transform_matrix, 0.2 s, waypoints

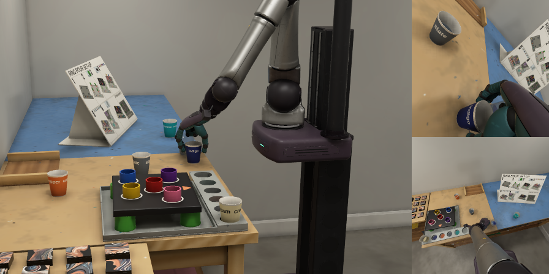R 371 47 888, -13 -23 -96, 86 -50 0, 53, tips 15 11 125, 23 79 125, 6 79 125, -10 40 66, -22 39 59. Base. Camera 686 1822 1399, -19 -95 -25, -98 19 1
matrix: 0.484 0.864 -0.134 0.371 0.834 -0.503 -0.226 0.047 -0.263 -0.003 -0.965 0.888; gripper: 0.053; thumb: 0.015 0.011 0.125; index: 0.023 0.079 0.125; middle: 0.006 0.079 0.125; ring: -0.010 0.040 0.066; little: -0.022 0.039 0.059
base: 0.000 0.000 0.000

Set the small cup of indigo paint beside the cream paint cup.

matrix: 0.486 0.865 -0.126 0.371 0.835 -0.502 -0.225 0.047 -0.257 0.004 -0.966 0.887; gripper: 0.039; thumb: 0.015 0.018 0.125; index: 0.023 0.071 0.125; middle: 0.006 0.071 0.125; ring: -0.010 0.040 0.067; little: -0.021 0.039 0.059
